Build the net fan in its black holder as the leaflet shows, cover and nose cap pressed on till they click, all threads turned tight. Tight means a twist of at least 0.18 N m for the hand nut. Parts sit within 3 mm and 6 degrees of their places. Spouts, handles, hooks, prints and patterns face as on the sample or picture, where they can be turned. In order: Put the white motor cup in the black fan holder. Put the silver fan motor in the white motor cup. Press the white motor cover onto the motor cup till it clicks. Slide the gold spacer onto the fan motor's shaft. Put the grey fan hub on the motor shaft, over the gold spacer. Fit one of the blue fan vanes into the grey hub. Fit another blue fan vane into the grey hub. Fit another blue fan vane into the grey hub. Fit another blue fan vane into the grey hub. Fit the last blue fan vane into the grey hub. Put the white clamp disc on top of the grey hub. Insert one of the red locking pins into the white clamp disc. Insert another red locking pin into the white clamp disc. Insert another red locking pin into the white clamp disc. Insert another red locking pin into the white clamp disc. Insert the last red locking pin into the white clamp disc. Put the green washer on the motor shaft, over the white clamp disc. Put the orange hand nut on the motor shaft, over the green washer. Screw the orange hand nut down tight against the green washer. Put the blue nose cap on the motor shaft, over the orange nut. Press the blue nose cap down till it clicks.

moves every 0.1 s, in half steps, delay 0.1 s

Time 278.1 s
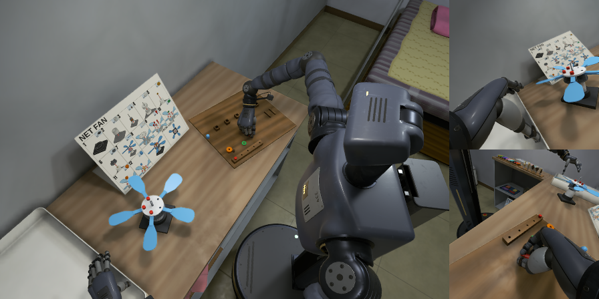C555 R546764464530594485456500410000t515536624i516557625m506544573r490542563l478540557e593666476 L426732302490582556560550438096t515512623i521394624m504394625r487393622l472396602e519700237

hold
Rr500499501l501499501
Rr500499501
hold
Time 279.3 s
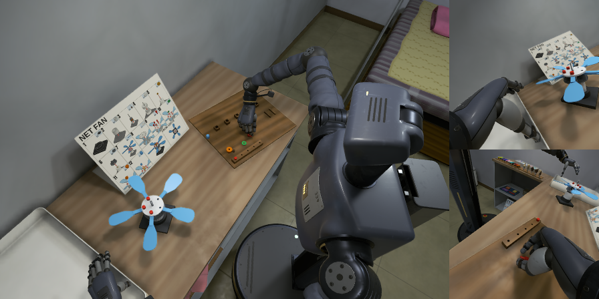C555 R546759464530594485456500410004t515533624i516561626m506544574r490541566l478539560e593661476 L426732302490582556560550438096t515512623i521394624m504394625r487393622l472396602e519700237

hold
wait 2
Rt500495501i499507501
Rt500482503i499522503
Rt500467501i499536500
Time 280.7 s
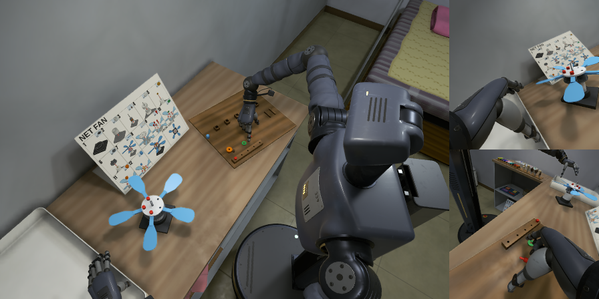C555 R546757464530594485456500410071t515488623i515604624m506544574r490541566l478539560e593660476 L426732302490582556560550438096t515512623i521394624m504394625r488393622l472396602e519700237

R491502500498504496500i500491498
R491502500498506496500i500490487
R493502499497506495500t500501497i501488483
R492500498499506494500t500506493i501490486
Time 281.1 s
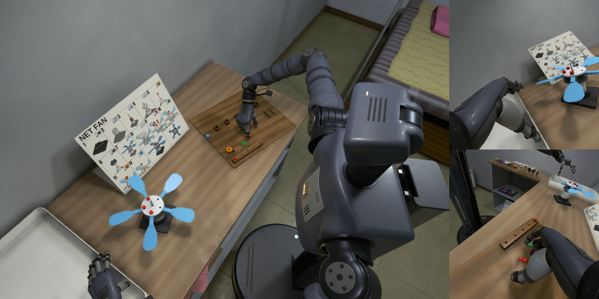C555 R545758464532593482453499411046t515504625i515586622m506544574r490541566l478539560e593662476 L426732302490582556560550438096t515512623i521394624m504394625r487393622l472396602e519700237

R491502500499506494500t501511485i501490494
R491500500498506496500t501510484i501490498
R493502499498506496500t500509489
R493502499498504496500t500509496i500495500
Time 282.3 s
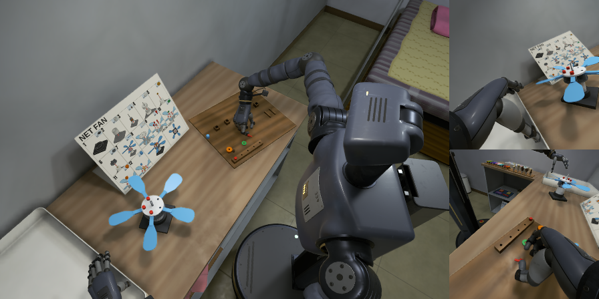C555 R542758463536591478448500415013t517526606i518565608m506543574r490541566l479539560e592667476 L426732302490582556560550438096t515512623i521394624m504394625r487393622l472396602e519700237

Rt500501500i500499500m500500501r500499500l500499500
Rt500503499i500498499m500500499r500500499l500500499
Rt501501500i500502500m500500501r500500501l500500501
R501510502
R501520502t500500501
R501528502
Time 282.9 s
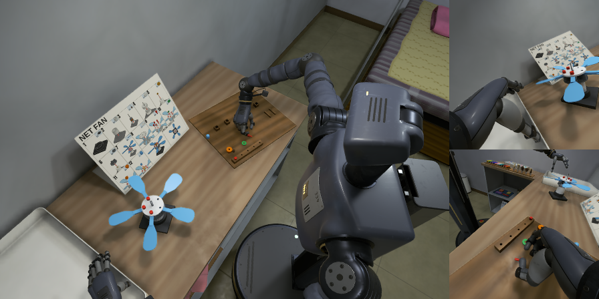C555 R542759463536591478448500415010t518529606i518565608m506543574r490540566l479539559e592668476 L426732302490582556560550438096t515512623i521394624m504394625r487393622l472396602e519700237

R500528504
R501528502
R501528502
R500526500
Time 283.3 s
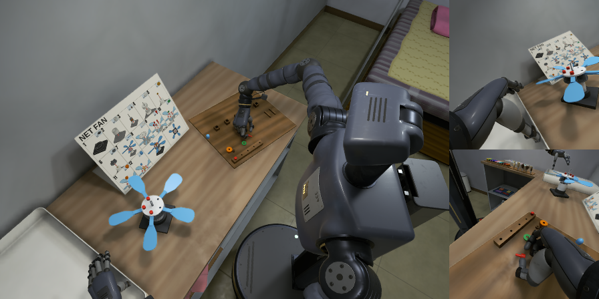C555 R542765464536591478448500415010t517529607i518565608m506543574r490540566l479539560e591674475 L426732302490582556560550438096t515512623i521394624m504394625r488393622l472396602e519700237

R500520500
R500512500
hold
hold
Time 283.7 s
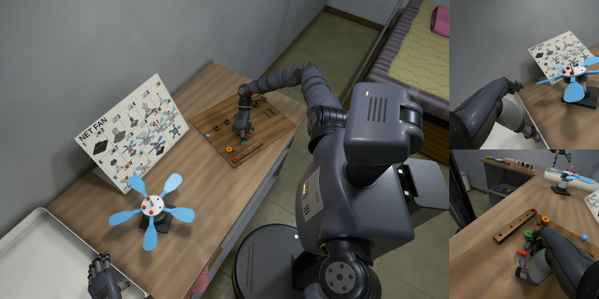C555 R542769464536591478448500415010t518530606i518565608m506543574r490540566l479539560e591677474 L426732302490582556560550438096t515512623i521394624m504394625r487393622l472396602e519700237

hold
Rt499504500i500496500
R500504500t499505500i500495500
hold
Ri501495500
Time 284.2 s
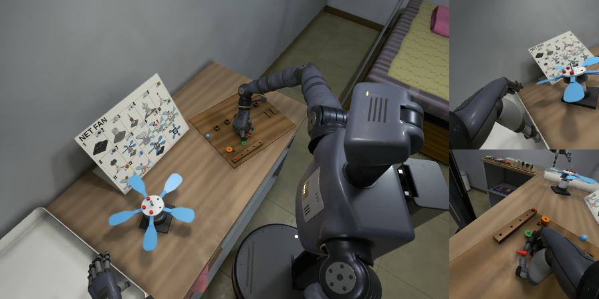C555 R542769464536591478448500415007t518531606i518562608m506543574r490540566l479539560e591678474 L426732302490582556560550438096t515512623i521394624m504394625r487393622l472396602e519700237

Ri501495500
Ri500495500
Rt500499500i500499500
Rt500502499i500498499m500500499r500500499l500500499
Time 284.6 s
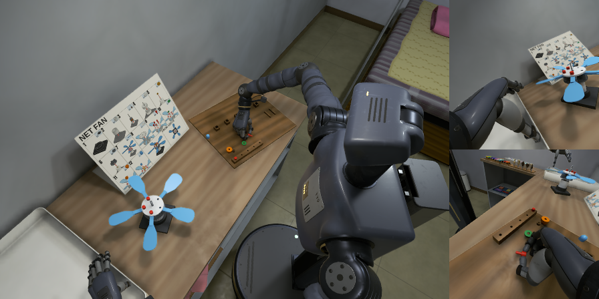C555 R542769464536591478448500415003t518533607i518557608m506543574r490540566l479539560e591678474 L426732302490582556560550438096t515512623i521394624m504394625r488393622l472396602e519700237

Rt500504498i501497498m500500497r500500497l501500497
hold
Rt500505498i501496498m500500497r500500497l501501497
Ri500496499m500500497r500500497
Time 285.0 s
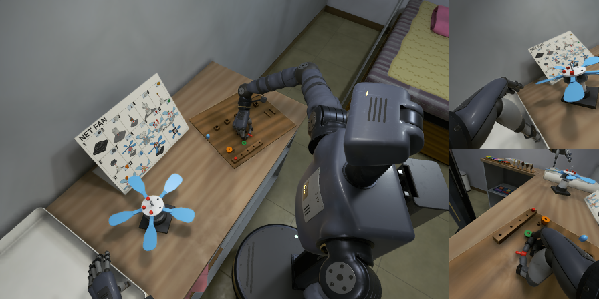C555 R542769464536591478448500415002t518534606i519557607m506543571r490540563l479539557e590678474 L426732302490582556560550438096t515512623i521394624m504394625r487393622l472396602e519700237

Rm500500497r500500497l500500498
Rm500500497r500500497l500500498
R500500500
R502480499m500500497r500501497l500501498
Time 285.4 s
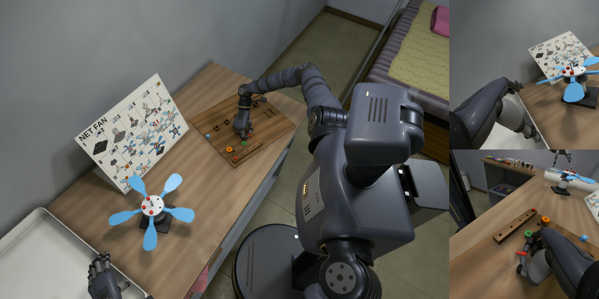C555 R542769464536591478448500415001t518534606i519557607m506543567r490540560l479540554e590678474 L426732302490582556560550438096t515512623i521394624m504394625r488393622l472396602e519700237

R498456496
R481440485503500505500t500502499i501497498m500501498l500501498
R461436469506500511500t500501500i501498499m500501500r499501500l500501500
R440444451510498519500m500500501r499501501l500500501
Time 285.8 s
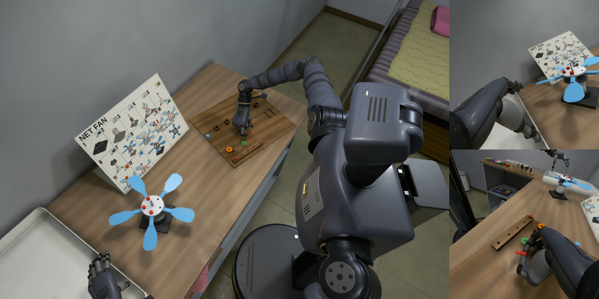C555 R541762463535591479448500415001t518534606i518557608m507544565r490541557l478541552e592671476 L426732302490582556560550437096t515512623i521394624m504394625r487393622l472396602e519700237

R426454438514498526500i500498499m500500502r500501502l501499502
R422462431514498531500t500502499m500500502r500500502
R423466428516498534500t500503498i500497498
R426472426517498536500
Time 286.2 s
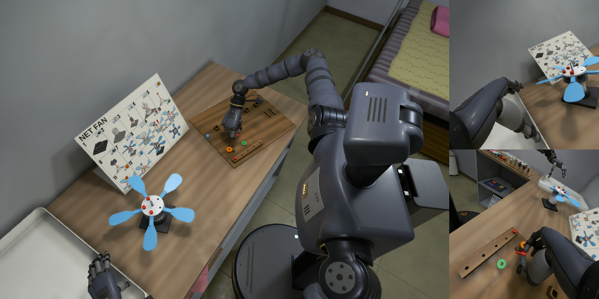C555 R525751451519598488449499414002t518534607i519557608m506544566r490542559l479540554e592663476 L426732302490582556560550438096t515512623i521394624m504394625r487393622l472396602e519700237

R427474423516498534500t500504498i501496498m500500499r500501499l500500499
R428476421516498534500m500500498r500501498l500501498
R429478418514498535500m500500497r500501498
R432478416514496535500t500505498i500495498m500501498r500501498
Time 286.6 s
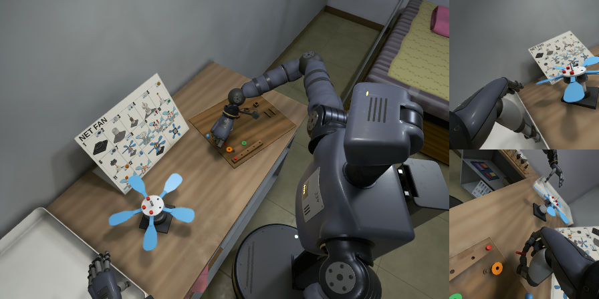C555 R509746435494600501451498413002t518534606i519557607m507544566r490542559l479541553e591667476 L426732302490582556560550438096t515512623i521394624m504394625r487393622l472396602e519700237

R434478415515496537500m500501498r500501498l500501499
R434478415515498537500
R436478414515498537500
R438480413515498537500t501504498i501496498
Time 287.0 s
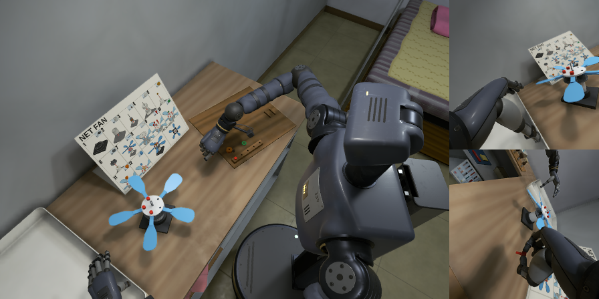C555 R494741418468594511454495411002t518534606i519557608m507545563r490543556l478542551e585681474 L426732302490582556560550437096t515512623i521394624m504394625r487393622l472396602e519700237

R438480413515498537500
R438478413514498535500t501505498
R438476413513498536500t500505498
R438476413514496538500
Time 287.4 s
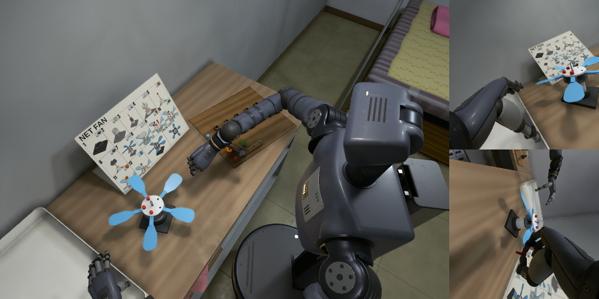C555 R478735397442579521458493410002t518534606i519557608m507545563r490543556l478542551e574701464 L426732302490582556560550437096t515512623i521394624m504394625r487393622l472396602e519700237

R440480414515496537500
R440480414514498538500
R439482412513498536500
R439486412512498535500
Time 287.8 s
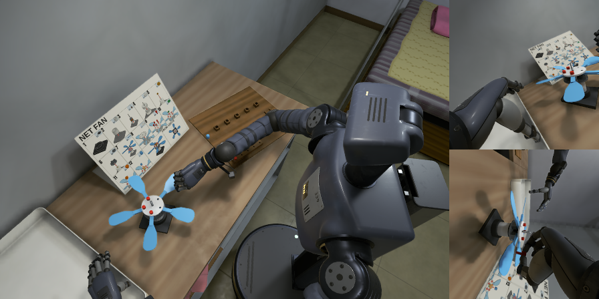C555 R464730378423558526462490408002t518534606i519557608m507545563r490543556l478542551e563718447 L426732302490582556560550437096t515512623i521394624m504394625r487393622l472396602e519700237

R439490412510498531500
R445500423508498523500
R455512438505498513500
R474526464
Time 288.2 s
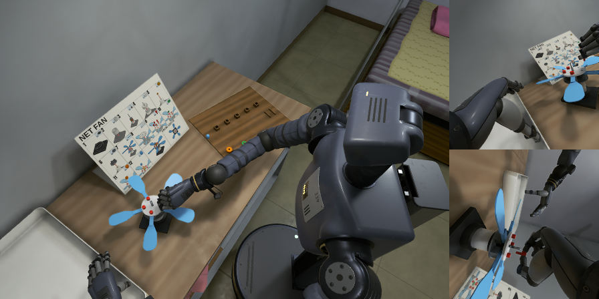C555 R451728361413541528465490407002t518534606i519557608m507545563r490543556l478542551e555727428 L426732302490582556560550438096t515512623i521394624m504394625r487393622l472396602e519700237

R488532486
R497522499t501504498
Rt501502499i500498499m500500501r500499501l501499501
R501500502501500502500m500499503r500499502l501499502
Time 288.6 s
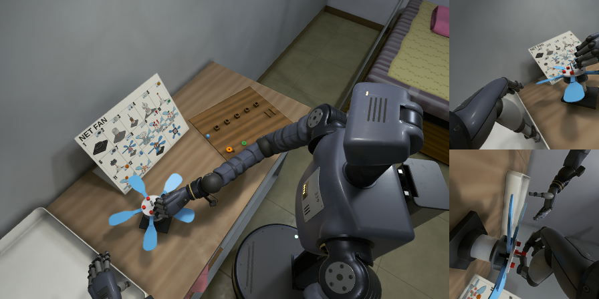C555 R449733358413540528465490407002t518534606i519557608m507545563r490543556l478542551e553729422 L426732302490582556560550438096t515512623i521394624m504394625r487393622l472396602e519700237

Rr500499503
Rt500502499m500499503l500499502
R500500500
hold
hold
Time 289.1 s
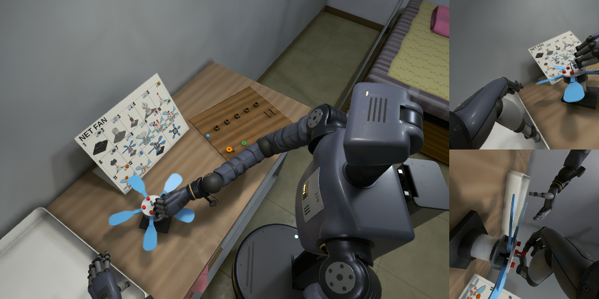C555 R449733358412539528466490407002t518534606i518557608m507544567r490542559l478540554e554729422 L426732302490582556560550438096t515512623i521394624m504394625r487393622l472396602e519700237

R502500499502500499500
R504502498504500498500
R505502497505500497500
R504502495505500497500
hold
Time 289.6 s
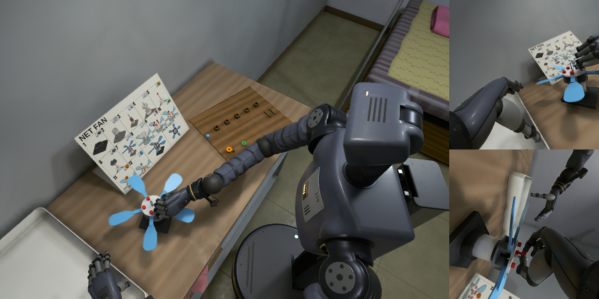C555 R449733357413540529465493406002t518534606i518557608m507544567r490542559l478540554e553729422 L426732302490582556560550438096t515512623i521394624m504394625r487393622l472396602e519700237

R502500499
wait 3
R502500499
R502502499
R502504499
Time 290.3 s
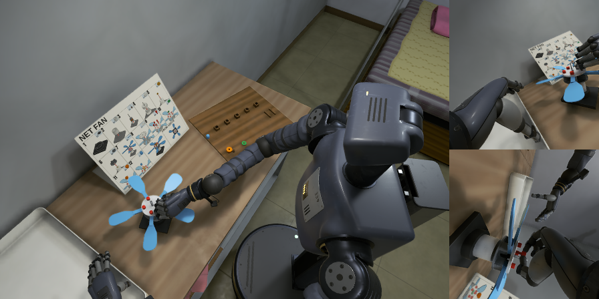C555 R450733357413540530465494406002t518534606i518557608m507544567r490542559l478540554e553729422 L426732302490582556560550438096t515512623i521394624m504394625r487393622l472396602e519700237

R500506500
R500506500
R500506500
R501508502
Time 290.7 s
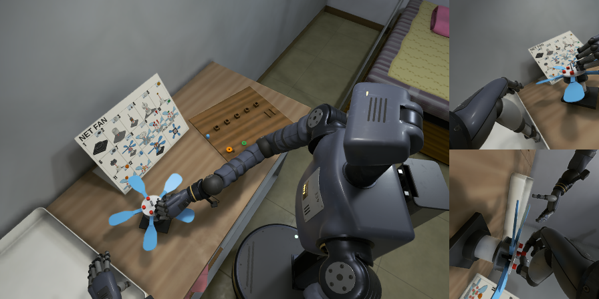C555 R450734357413540530465494406002t518534606i518557608m507544567r490542559l478540554e553729421 L426732302490582556560550438096t515512623i521394624m504394625r488393622l472396602e519700237

R501508502
R501508502
R500506500
hold
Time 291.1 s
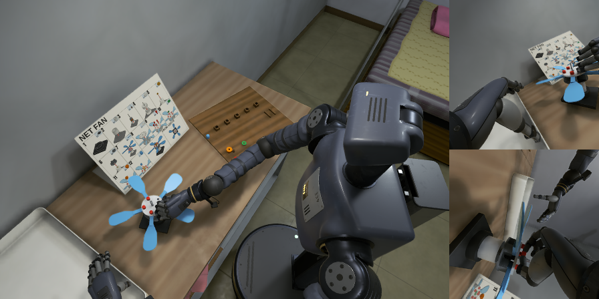C555 R450736357413540530465494406002t518534606i518557608m507544567r490542559l478540554e554730421 L426732302490582556560550438096t515512623i521394624m504394625r487393622l472396602e519700237

hold
hold
R500500500t500501500i500499500
R500502500t500500499i500499500
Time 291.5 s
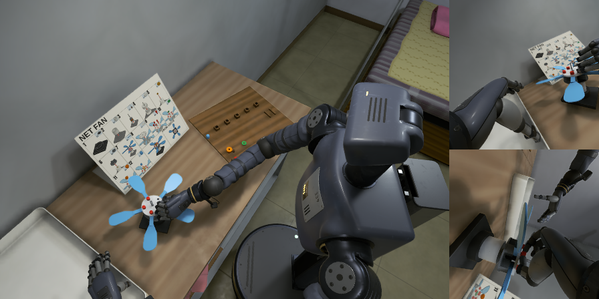C555 R450737357413540530465494406002t518534606i518557608m507544567r490542559l478540554e554730421 L426732302490582556560550438096t515512623i521394624m504394625r487393622l472396602e519700237

Rt500498500i500501500
Rt500497500i500503500
Rt500496500i499504499
Rt500496500i499506499m500500502r500499502l500500501
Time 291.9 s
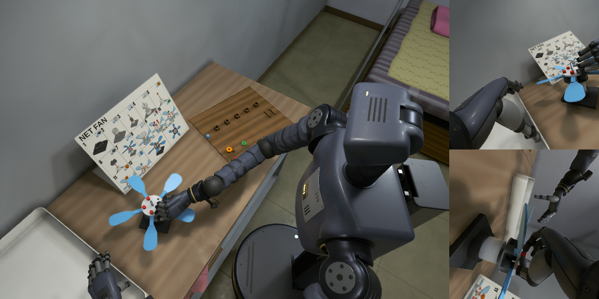C555 R450737357413540530465494406006t518531606i518560608m507544567r490542559l478540554e554730421 L426732302490582556560550438096t515512623i521394624m504394625r487393622l472396602e519700237

Rt499496500m500500504r500498503l500500502
Ri500502500m500500505r500498503l500500503
Rt499500500m500500504r500499503
Rt500501500m500500503l500500502
